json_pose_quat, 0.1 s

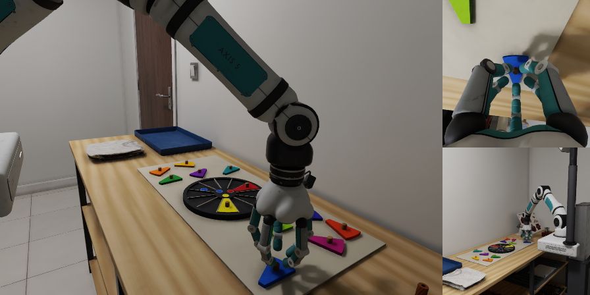R 577 -316 53, 0 0 -100, -63 -78 0, 31, tips 0 -24 147, 22 -7 147, 14 19 146, -14 19 147, -22 -7 147. Base. Camera 244 -625 386, 52 81 -28, 85 -53 3
{"arm": {"position": [0.577, -0.316, 0.053], "rotation": [0.001, -0.942, 0.335, 0.000], "gripper": 0.031, "thumb": [0.000, -0.024, 0.147], "index": [0.022, -0.007, 0.147], "middle": [0.014, 0.019, 0.146], "ring": [-0.014, 0.019, 0.147], "little": [-0.022, -0.007, 0.147]}, "base": [0.000, 0.000, 0.000]}

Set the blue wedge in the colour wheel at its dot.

{"arm": {"position": [0.576, -0.315, 0.038], "gripper": 0.022, "thumb": [0.000, -0.019, 0.147], "index": [0.018, -0.006, 0.147], "middle": [0.011, 0.016, 0.147], "ring": [-0.011, 0.015, 0.147], "little": [-0.018, -0.006, 0.147]}}
